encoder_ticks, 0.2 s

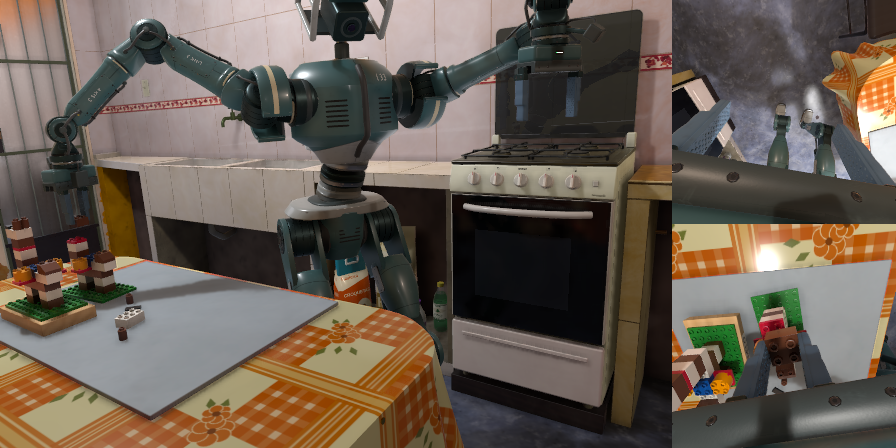R joints 38 138 -108 89 -36 47 -119, -55 -678 188, 0 0 -100, -66 75 0, 30. L joints 116 37 -102 81 -70 98 -137, 515 213 373, 0 0 -100, 0 -100 0, 110. Torso joints 391. Base. Camera 1267 -522 411, -91 35 -23, 37 93 -6
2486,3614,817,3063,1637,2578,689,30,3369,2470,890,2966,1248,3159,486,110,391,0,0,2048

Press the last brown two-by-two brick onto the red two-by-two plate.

2488,3576,812,3036,1644,2569,716,0,3369,2471,890,2966,1248,3159,486,110,391,0,0,2048
